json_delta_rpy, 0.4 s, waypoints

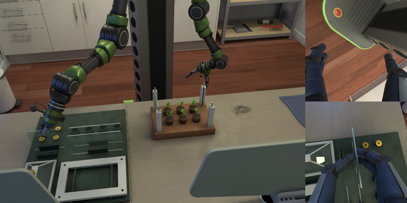R 337 -790 860, -36 -41 -84, -86 50 13, 0, tips 0 -7 145, 12 7 146, -12 7 146. L 78 217 562, -28 -19 -94, -77 -53 34, 126, tips 0 75 145, 12 -74 147, -12 -74 147. Base. Camera 1245 -815 1640, -67 39 -63, 52 85 -3

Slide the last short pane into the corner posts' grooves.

{"right": {"position": {"x": 2.2, "y": 14.1, "z": 45.4}, "rotation": {"roll": -0.5, "pitch": -0.2, "yaw": 0.8}, "thumb": {"thumb_x": 0.0, "thumb_y": 12.5, "thumb_z": -6.1}, "index": {"index_x": 0.0, "index_y": -10.2, "index_z": -4.9}, "middle": {"middle_x": 0.0, "middle_y": -11.2, "middle_z": -5.2}}, "left": {"position": {"x": 0.1, "y": 0.8, "z": -0.4}, "rotation": {"roll": 0.3, "pitch": -0.1, "yaw": 0.0}}, "base": {"forward": 0.1, "left": 0.2, "turn_left": 0.0}}
